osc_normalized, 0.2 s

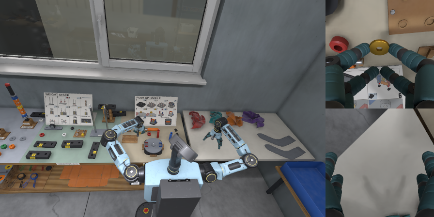R 378 -381 207, -1 0 -100, 65 76 -1, 112, tips 19 -66 131, 19 66 131, -19 66 131, -19 -66 131. L 603 203 76, 38 -5 -92, 12 99 0, 22, tips 19 18 131, 19 -20 132, -19 -9 128, -19 9 128. Base. Camera -457 186 1236, 76 -12 -64, -7 -99 10

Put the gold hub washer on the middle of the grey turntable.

[0.000, 0.000, 0.000, 0.000, 0.000, 0.000, -1.00, 0.000, 0.000, 0.000, 0.000, 0.000, 0.000, 0.000, 0.000, 0.000, 0.000, 0.000, 0.000, -0.201, -0.259, 0.073, 0.009, -0.001, -0.075, 0.86, 0.000, 0.000, 0.000, 0.000, 0.000, 0.000, 0.000, 0.000, 0.000, 0.000, 0.000, 0.000, 0.000, 0.000, 0.000]
